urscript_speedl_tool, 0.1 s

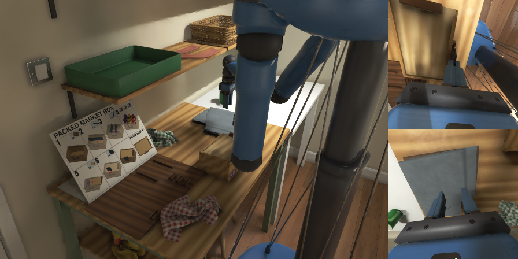R 176 659 1472, 0 100 0, -46 0 -89, 40. L 211 665 1101, 0 100 0, 83 0 -56, 3. Base. Camera 815, 0 48 88, 100 0 0

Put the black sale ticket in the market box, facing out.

speedl(in_tool([0.000, 0.000, 0.000, 0.00, 0.00, 0.00]), a=5) # right
rq_move(146) # right
speedl(in_tool([0.007, -0.014, 0.001, 0.00, 0.00, 0.00]), a=5) # left
rq_move(255) # left
set_base([0.000, 0.000, 0.00])
